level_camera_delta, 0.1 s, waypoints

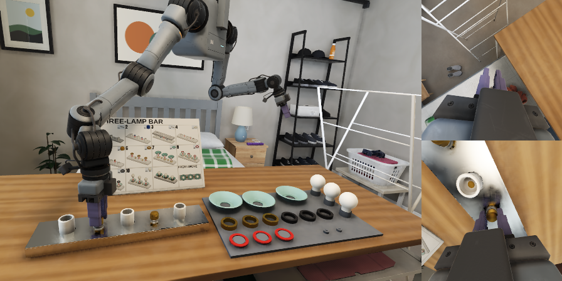R -277 392 571, 0 100 0, 1 0 -100, 25. L 460 176 1369, 49 87 -7, -43 17 -89, 14. Base. Camera 446, 2 26 97, 100 -8 0

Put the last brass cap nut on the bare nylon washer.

R500501500500533500494 L500500500 B500500500
